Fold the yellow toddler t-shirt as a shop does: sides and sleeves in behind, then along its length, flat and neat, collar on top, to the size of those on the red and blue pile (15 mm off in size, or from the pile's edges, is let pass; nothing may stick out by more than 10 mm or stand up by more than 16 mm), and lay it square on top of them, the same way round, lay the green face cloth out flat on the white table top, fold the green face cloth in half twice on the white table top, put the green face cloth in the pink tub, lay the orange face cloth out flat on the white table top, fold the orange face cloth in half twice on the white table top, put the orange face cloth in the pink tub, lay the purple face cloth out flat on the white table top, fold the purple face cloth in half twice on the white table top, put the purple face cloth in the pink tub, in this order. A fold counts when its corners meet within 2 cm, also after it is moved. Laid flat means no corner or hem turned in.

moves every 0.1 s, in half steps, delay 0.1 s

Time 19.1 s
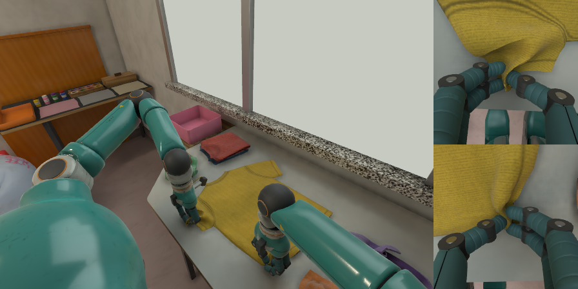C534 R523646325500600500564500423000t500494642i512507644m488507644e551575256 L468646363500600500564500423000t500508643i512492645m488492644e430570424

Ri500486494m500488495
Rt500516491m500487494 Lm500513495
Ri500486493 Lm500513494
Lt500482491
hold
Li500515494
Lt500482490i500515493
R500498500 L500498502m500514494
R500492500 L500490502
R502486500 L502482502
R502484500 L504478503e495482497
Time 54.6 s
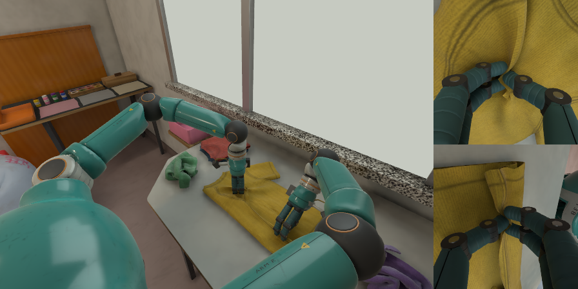C534 R536642343449574457444433451000t500495642i512506645m488505645e544582298 L509645392500600496506504600000t500505642i512494645m488494645e440572419

L500500510500494500500
L500500508500494500500
L501500506500494500500
L499498506500494500500
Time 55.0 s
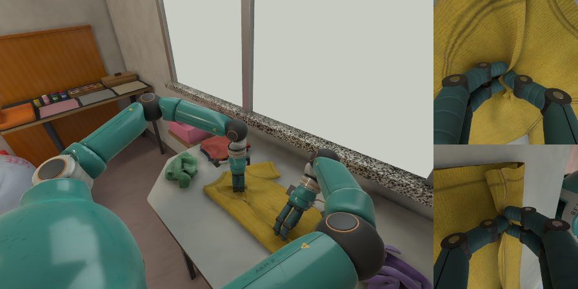C534 R536642343449574457444433451000t500495642i512506645m488505645e544582298 L509645394500600496502504600000t500505642i512494645m488494645e440572419

L497496504500494500500
L498492502
L500488500500498500500
L500488500500496500500
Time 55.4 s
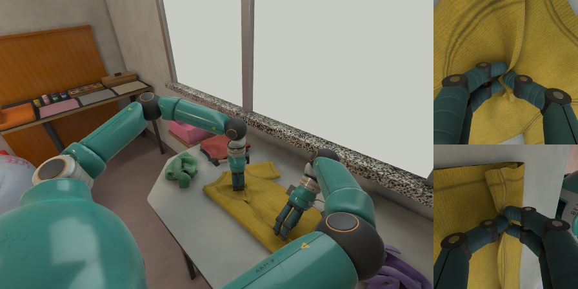C534 R536642343449574457444433451000t500495642i512506645m488505645e544582298 L508643395500600496499504600000t500505642i512494645m488494645e439571420

L500490500
hold
L500498500
hold
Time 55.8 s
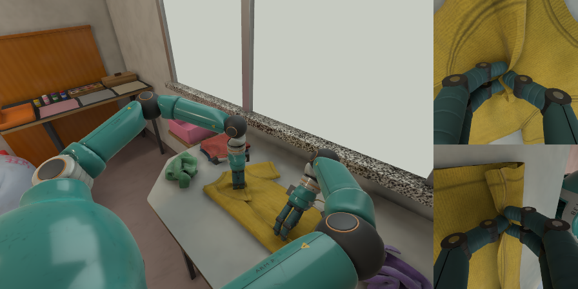C534 R536642343449574457444433451000t500495642i512506645m488505645e544582298 L508642395500600496497504600000t500505642i512494645m488494645e439570420

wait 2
R504500503 L500500502
R505500505
R505500507 L499500504
R505500507
R503498505
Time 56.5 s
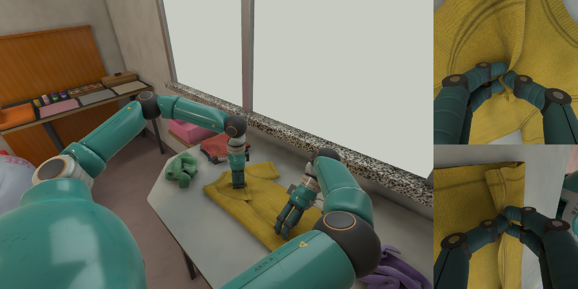C534 R537642344449574457444433451000t500495642i512506645m488505645e544582299 L508642396500600496497504600000t500505642i512494645m488494645e438570420

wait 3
Rt500515492i500487494m500488494 Lt500486493i500513494m500513494
Rt500507497i500494497m500494497 Lt500494498i500506497m500506497
Rt500496502i500503501m500503501 Lt500504502i500497500m500497500
Rt500492503i500505502m500506502 Lt500508503i500494501m500494501
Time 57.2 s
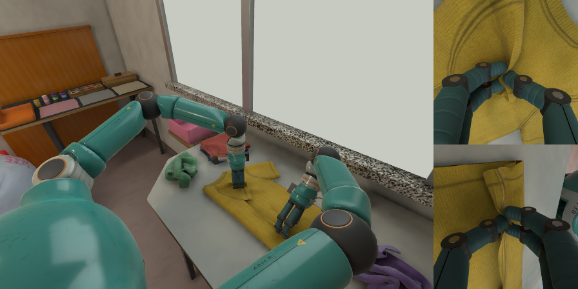C534 R538642344449574457444433451000t500495643i512506645m488506645e543582300 L508642396500600496497504600000t500505642i512493645m488494646e438570420

Rt500491503i500506502m500507502 Lt500509503i500494501m500494501
Rt500494502m500505501 Lt500507502
R502500502t500496500i500504500m500504500 Lt500504501i500496501m500496501
Ri500502500m500502500 Li500498500
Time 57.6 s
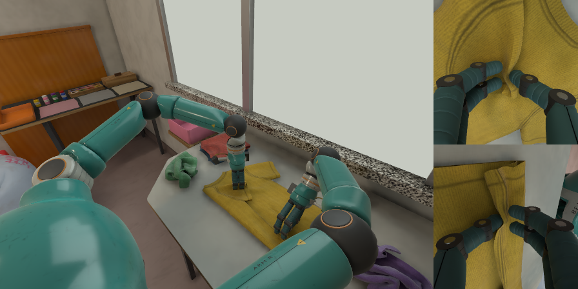C534 R538642344449574457444433451009t500487646i512512647m488512647e543582300 L508642396500600496497504600009t500514645i512488646m488488646e438570420

Rt500498500i500503500m500503500 Lt500503500i500497500m500496500
R502498500t500498500
Rt500497500i500503500m500503500 L500502502t500504500i500496500m500496500
R502496502
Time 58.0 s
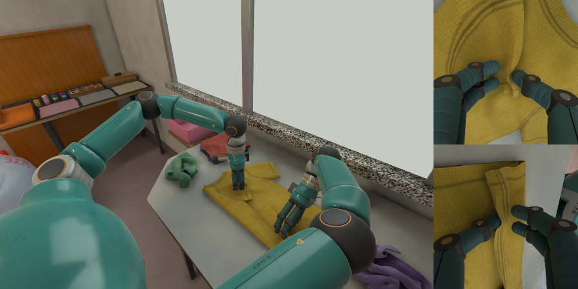C534 R538641345449574457444433451014t500484645i512515647m488515647e543582301 L508642396500600496497504600015t500517645i512485646m488484647e438570420

R502496502502500500500t500496500i500504500m500504500 L500500502t500504500i500496500m500496500
R504494503502500498500i500503500m500503500 L502496502
R507492505505500495500t500496500i500504500m500504500 L502490502t500504500i500496500m500496500
R510486510506500491500t500498500 L499484504
